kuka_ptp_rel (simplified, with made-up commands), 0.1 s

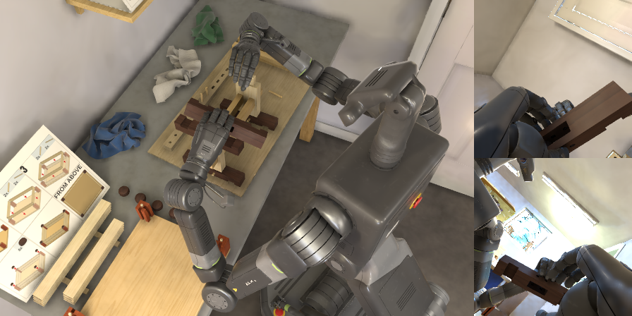R joints 64 11 -25 68 135 -97 -68, 437 -11 367, -38 78 -50, -42 34 84, 46, tips 15 16 124, 21 78 126, 4 78 126, -12 77 121, -28 80 110. L joints 24 29 11 130 105 -62 -42, 375 129 369, 47 -77 -43, 7 51 -86, 31, tips 15 -23 125, 21 -68 126, 5 -68 126, -13 -68 121, -28 -63 110. Torso joints 291. Base. Camera -130 575 1223, 40 -38 -83, -72 -69 -3

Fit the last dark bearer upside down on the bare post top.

R: PTP_REL {A1 -1.18, A2 -0.61, A3 1.69, A4 -0.03, A5 2.44, A6 -0.56, A7 -0.14}
R: GRIP(46.8)
L: PTP_REL {A1 -2.01, A2 -5.24, A3 -0.55, A4 -0.51, A5 1.39, A6 1.36, A7 -6.55}
L: GRIP(16.0)
